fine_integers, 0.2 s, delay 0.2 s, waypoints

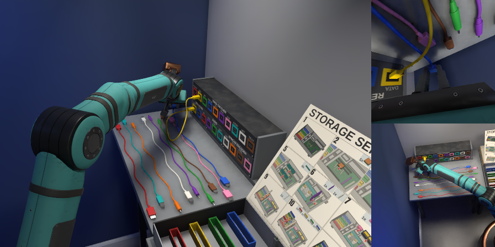R 1078 -32 54, 70 13 -70, -17 98 1, 19. Camera -97 -401 641, 85 23 -48, 27 -96 2
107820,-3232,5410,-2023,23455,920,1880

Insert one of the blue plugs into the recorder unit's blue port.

105864,-3074,14480,723,23493,-204,69
